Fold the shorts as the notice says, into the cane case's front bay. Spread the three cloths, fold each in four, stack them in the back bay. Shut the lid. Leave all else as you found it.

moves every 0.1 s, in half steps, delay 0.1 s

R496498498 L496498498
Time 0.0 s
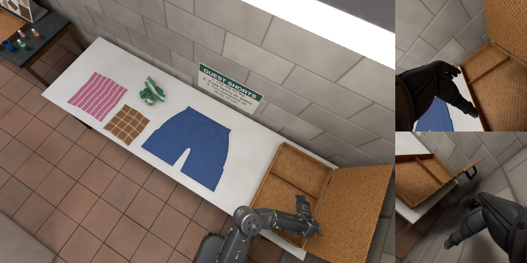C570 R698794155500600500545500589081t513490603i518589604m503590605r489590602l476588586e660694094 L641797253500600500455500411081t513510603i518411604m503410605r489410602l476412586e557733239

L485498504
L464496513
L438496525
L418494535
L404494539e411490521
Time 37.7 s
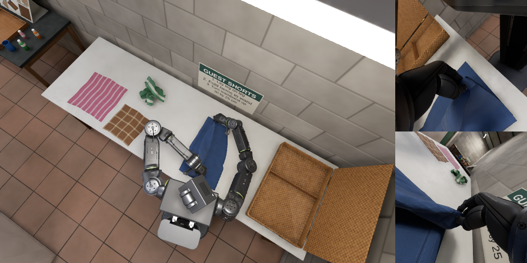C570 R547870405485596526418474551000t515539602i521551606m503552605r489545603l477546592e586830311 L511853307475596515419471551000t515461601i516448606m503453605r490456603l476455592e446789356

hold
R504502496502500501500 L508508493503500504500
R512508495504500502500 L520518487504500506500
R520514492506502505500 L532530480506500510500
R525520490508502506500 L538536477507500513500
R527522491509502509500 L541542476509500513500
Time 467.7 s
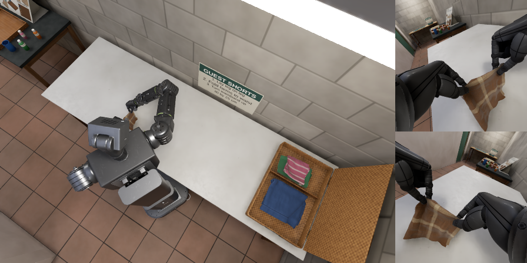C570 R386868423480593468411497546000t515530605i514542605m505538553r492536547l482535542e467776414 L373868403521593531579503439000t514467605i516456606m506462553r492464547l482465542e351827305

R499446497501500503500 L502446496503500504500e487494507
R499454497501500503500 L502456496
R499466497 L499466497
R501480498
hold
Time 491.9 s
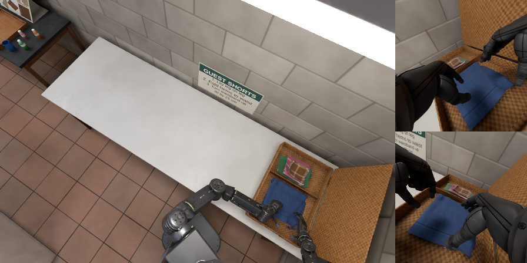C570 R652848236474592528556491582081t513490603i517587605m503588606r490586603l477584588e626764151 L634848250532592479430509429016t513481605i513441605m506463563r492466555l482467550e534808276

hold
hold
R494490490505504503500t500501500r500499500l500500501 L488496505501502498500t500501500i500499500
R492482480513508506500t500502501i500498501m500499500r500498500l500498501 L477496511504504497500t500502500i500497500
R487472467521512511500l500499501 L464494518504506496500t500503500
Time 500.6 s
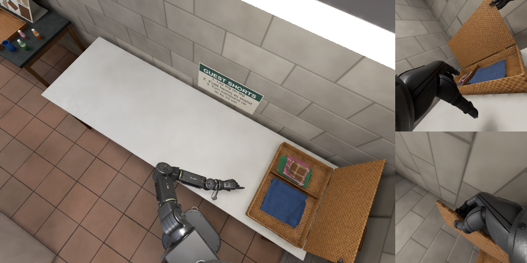C570 R684793193516466593598493481010t513529604i518551605m503552605r489549602l477549592e608782109 L573854281559580490419558489060t513511603i513412604m506463563r492466555l482467550e459808299

R461496521493500487500
R461498521493500487500r500502500l500504500
R461498521493500487500t500499500r500504500l500506500
R461500521493500487500
R461500521491498487500t500498501i500501500
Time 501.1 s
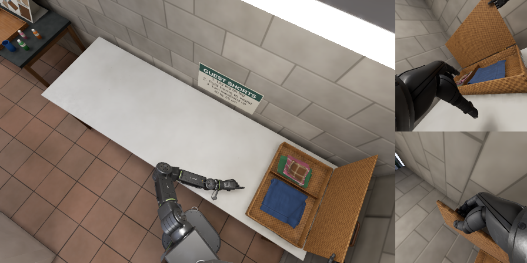C570 R676793197513470595597483481011t513529604i517552605m503552605r489551602l477552592e608782108 L573854281559580490419558489060t513511603i513412604m506463563r492466555l482467550e459808299

R462502522491498487500e504496504
R466502519493498487500e504498504
R472500515496500491500
R482500509498500495500
hold
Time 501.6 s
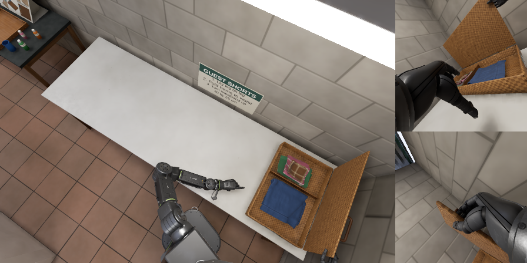C570 R669794202510475596595473483013t513527605i517552605m503552605r489553602l477554592e608781109 L573854281559580490419558489060t513511603i513412604m506463563r492466555l482467550e459808299

R496498500
hold
hold
R488500505497500496500
R477502511495500493500
R463506520493500487500
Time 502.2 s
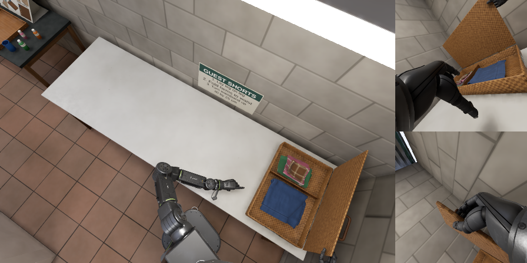C570 R668794203510475596594472483013t513526605i517552605m503552605r489553602l477554592e608782109 L573854281559580490419558489060t513511603i513412604m506463563r492466555l482467550e459808299

R454508524492500485500
R447512530489500481500
R444514532489500481500
R440518535488498479500
R438520534487498478500
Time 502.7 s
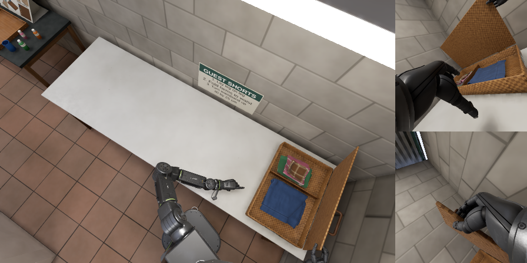C570 R659797208508481598591460485013t513526605i517552605m503552605r489553602l477554592e608784110 L573854281559580490419558489060t513511603i513412604m506463563r492466555l482467550e459808299

R438524534487498478500
R438528534487500478500
R438530534487500478500t500500499
R440532535487500478500
R441536533487498478500
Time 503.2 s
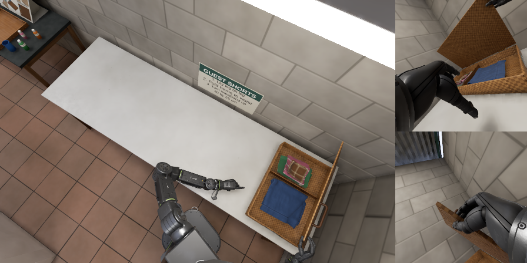C570 R646803216505490599583445490014t513526605i517552605m503552605r489553602l477554592e609789112 L573854281559580490419558489060t513511603i513412604m506463563r492466555l482467550e459808299

R444538532487498478500
R445540530487498478500t500502500
R445542529487500478500
R448546528487500478500
R450548529487500478500
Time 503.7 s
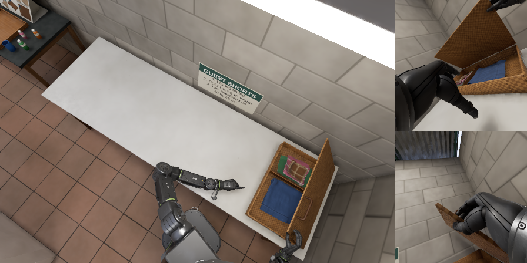C570 R634812224504499600573431496015t512525604i517552605m503552605r489553602l477554592e608796116 L573854281559580490419558489060t513511603i513412604m506463563r492466555l482467550e459808299

R451550527487498478500t500503500
R454552526487498478500
R454552524487500478500t501503500e498528526
R457554523487500478500
R460556522487500478500
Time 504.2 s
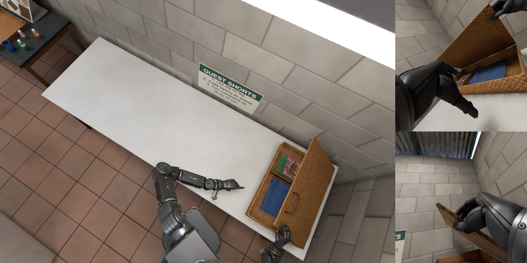C570 R624823230505508600560420504014t512526605i517552605m503552605r489553602l477554592e607804121 L573854281559580490419558489060t513511603i513412604m506463563r492466555l482467550e459808299

R460560522487500478500
R461562521484500479500
R464562518484500479500
R468560515486500479500
R471560514487498480500
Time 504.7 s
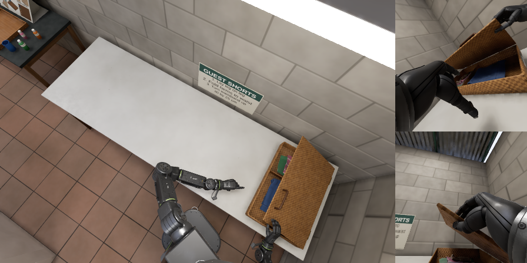C570 R616837235507518598546412513014t512526605i517552605m503552605r489553602l477554592e606811127 L573854281559580490419558489060t513511603i513412604m506463563r492466555l482467550e459808299

R473560513487498480500t501503499
R476558513487500480500
R479558510487500480500
R480556508489500481500
R483552507488500483500
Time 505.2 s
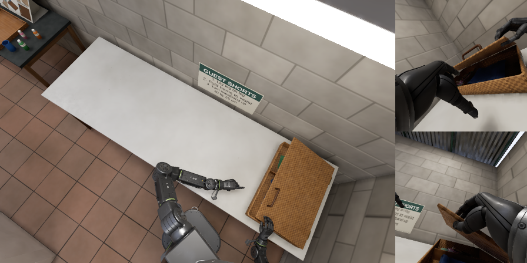C570 R611851238510525596532408521013t513527604i517552605m503552605r489553602l477554592e603818132 L573854281559580490419558489060t513511603i513412604m506463563r492466555l482467550e459808299

R486548506489500486500
R488544505491500487500t500502499e496512522
R490540502491500487500
R492536503493500487500
R493532501492500489500
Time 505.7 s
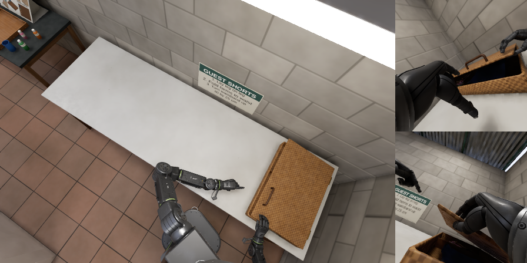C570 R608862240513531594521406528014t512526604i517552605m503552605r489553602l477554592e601822137 L573854281559580490419558489060t513511603i513412604m506463563r492466555l482467550e459808299

R493526501495500493500
R496520500496500494500t501503500
R496510498497500496500
hold
hold
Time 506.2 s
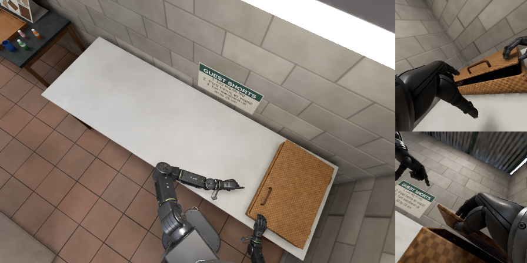C570 R607868240515533593516406531014t513526604i517552605m503552605r489553602l477554592e599824140 L573854281559580490419558489060t513511603i513412604m506463563r492466555l482467550e459808299

R498498499
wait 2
R497502496t501504499
R496508496499500497500
R493512492497500496500
R491514491496500496500t501503500
R492512489496500496500
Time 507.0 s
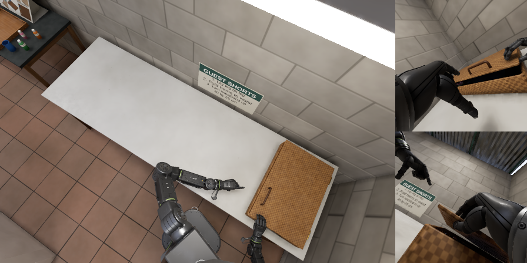C570 R607869240516534593515406532013t513527604i517552605m503552605r489553602l477554592e599824140 L573854281559580490419558489060t513511603i513412604m506463563r492466555l482467550e459808299

R491510487
R491508487499500497500t500503499
R491506487499500497500
R491506487499500497500
R491504487499500497500t500504499
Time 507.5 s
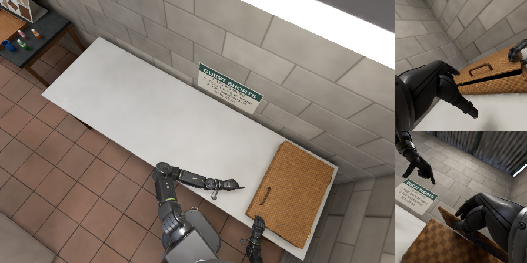C570 R605872238517535592512407534014t513526605i517552605m503552605r489553602l477554592e598825139 L573854281559580490419558489060t513511603i513412604m506463563r492466555l482467550e459808299

R493502487
R494500490
R494500490
R493502492499500497500
R493502492
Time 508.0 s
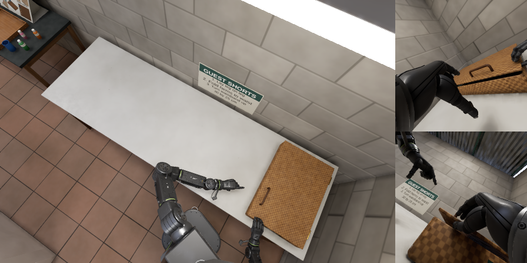C570 R604873236517536592511407534014t512526605i517552605m503552605r489553602l477554592e597825138 L573854281559580490419558489060t513511603i513412604m506463563r492466555l482467550e459808299

R495504493
R495504493
R495504493
R494502490
R491500487t500499499i500502500m500503500r500503500l500503500
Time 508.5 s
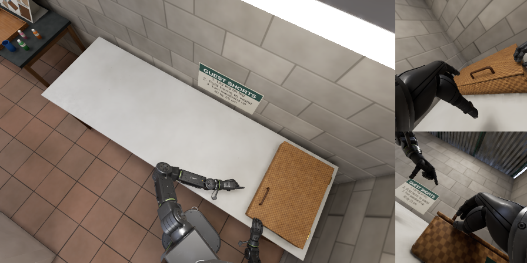C570 R603874234517536592510407535012t513528604i517552605m503552605r489553602l477554592e597825137 L573854281559580490419558489060t513511603i513412604m506463563r492466555l482467550e459808299

R489496481t500495500i500503500
R487490478
R485482472t500491501i500507500m500506500r500506500l500506500
R480476468t500495501i500503501m500503500r500503500l500503500
R478470467t500492500i500507500m500507500r500507500l500507500
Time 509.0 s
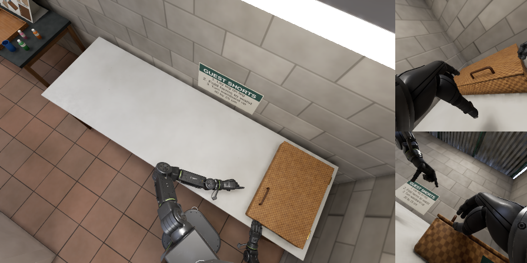C570 R601873230517536592510407535020t513524604i517556605m503556605r489557602l477558592e597824133 L573854281559580490419558489060t513511603i513412604m506463563r492466555l482467550e459808299

R481468471t500492500i500507500m500508500r500507500l500507500
R487476480
hold
R497496496m500501500
R498498499500500500500
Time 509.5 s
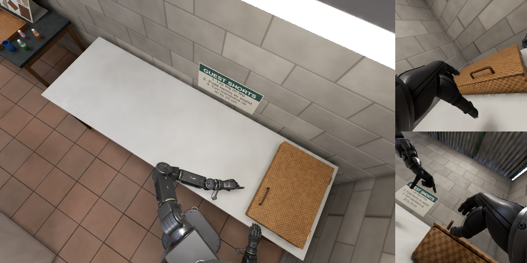C570 R597868225518536592510407535039t513514604i518565605m503566605r489566602l477567592e597820127 L572854281559580490419558489060t513511603i513412604m506463563r492466555l482467550e459808299

hold
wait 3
R499500497
R500500496
hold
hold
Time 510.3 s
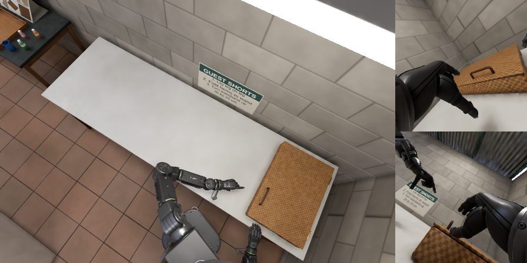C570 R597868225518536592510407535040t513513604i518566605m503566605r489566602l477567592e597820127 L573854281559580490419558489060t513511603i513412604m506463563r492466555l482467550e459808299

hold
R498488490t500497500i500503500m500502500r500503500l500503500e509488496 L491492500
R498476481 L484484501
R499460470t500493500i500507500m500507500r500507500l500505500 L475474501
R499452462t500498500i500502500m500502500r500502500l500502499 L470468501
R500446460t500494500i500506500m500506500r500506500l500506499 L469464500
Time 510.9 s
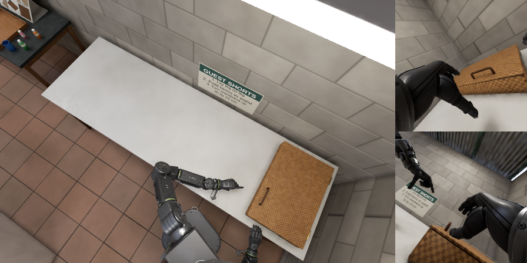C570 R598864222518537591510407535047t512510605i518569605m503569605r489570602l477571592e599817124 L571852282559580490419558489060t513511603i513412604m506463563r492466555l482467550e457806299

R503444459t500498500i500502500m500502500r500502500l500503499 L470464501
R507442463501502498500t500493500i500507500m500507500r500507500l500506498 L470464501
R508442466501504498500t500497500i500502500m500502500r500502500l500501500 L472464502
R510442467500508500500t500493500i500506500m500507500r500507500l500506498 L472462502
R509442469502512501500t500497500i500502500m500503500r500503500l500504498 L472462502
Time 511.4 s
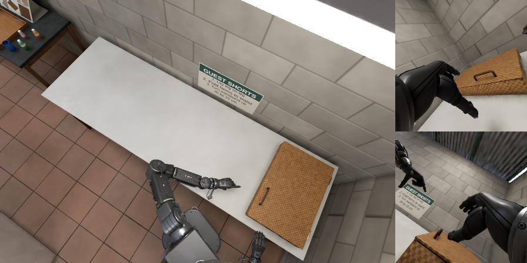C570 R599852214519537591510407535061t512503605i518576605m503576605r489577603l477576591e601806115 L564845282559580490419558489060t513511603i513412604m506463563r492466555l482467550e451798301

R511440470502514501500t500492500i500507500m500508500r500507499l500507497 L472462502
R512440470503514499500t500497500i500503500m500503500r500503499l500503499 L472462502
R514440471501514498500t500493499i500507499m500507500r500507500l500506497 L473462500
R515442474501514498500t500497500i500504500m500504500r500504500l500503499 L475462501
R515450479500512500500t500494499i500506499m500506500r500506500l500504498 L479468501500502500500
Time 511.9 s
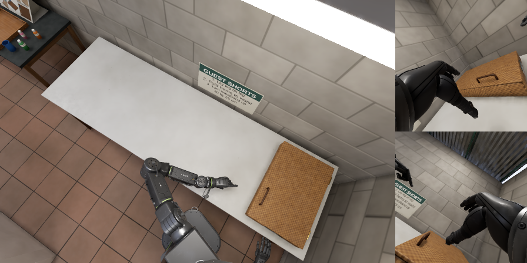C570 R602840207527537589514407534076t512495605i518583605m503584606r489584602l477584588e601796107 L558836283559580490419558489060t513511603i513412604m506463563r492466555l482467550e446790301

R510462485502510501500 L485478499
R504476491l500502499 L491486500
R502488496
hold
hold
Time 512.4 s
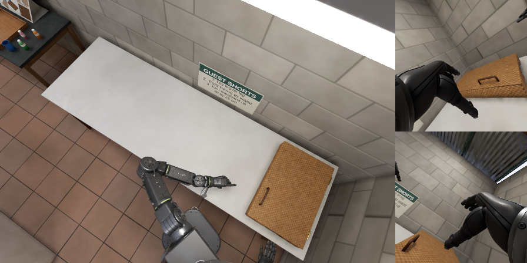C570 R604832204533536587516407533081t512490603i518589604m503589606r489590602l477587586e602789104 L556832283558581490419557489060t513511603i513412604m506463563r492466555l482467550e443785301

hold
hold
hold
L499500497
hold
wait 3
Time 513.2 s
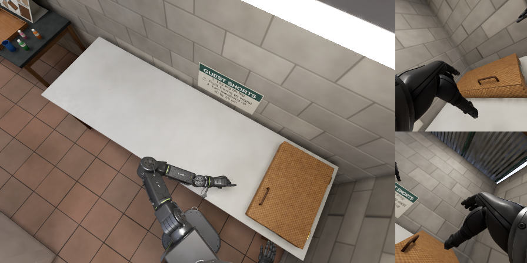C570 R604832204533536587516407532081t512490603i518589604m503589606r489590602l477588586e602789104 L556832283558581490419557489060t513511603i513412604m506463563r492466555l482467550e443785301

hold
hold
hold
hold
hold
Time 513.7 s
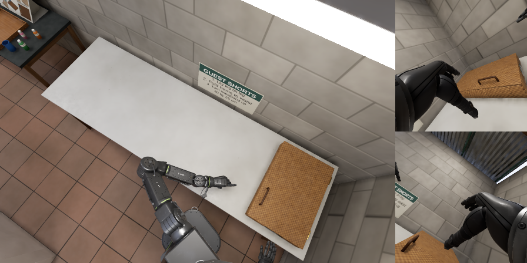C570 R604832204533536587516407532081t512490603i518589604m503589606r489590602l477588586e602789104 L556832283558581490419557489060t513511603i513412604m506463563r492466555l482467550e443785301

done
